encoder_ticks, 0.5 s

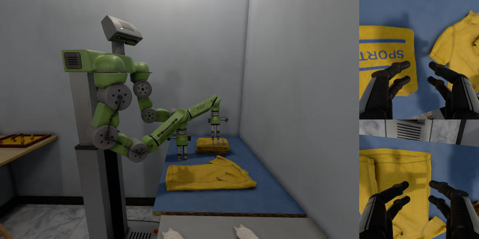R joints -44 -22 63 79 119 155 62, 337 76 90, 0 10 -99, -14 98 10, 41, tips 18 -29 146, 18 29 146, -18 28 146, -18 -28 146. L joints 20 11 59 43 128 154 -174, 556 316 130, 2 -21 -98, -8 -98 21, 38, tips 18 27 146, 18 -26 147, -18 -27 147, -18 27 147. Torso joints 676. Base. Camera 417 -917 563, -9 97 -24, 100 9 -1
1548,1793,2763,2948,3398,3812,2751,41,18,-29,146,18,29,146,-18,28,146,-18,-28,146,2274,2174,2714,2539,3506,3795,70,38,18,27,146,18,-26,147,-18,-27,147,-18,27,147,676,0,0,2048

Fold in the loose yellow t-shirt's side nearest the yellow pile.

1549,1791,2763,2950,3399,3811,2751,41,18,-28,146,18,29,146,-18,28,146,-18,-28,146,2273,2173,2716,2539,3504,3796,71,38,18,27,146,18,-27,147,-18,-28,147,-18,27,147,676,4,1,2118
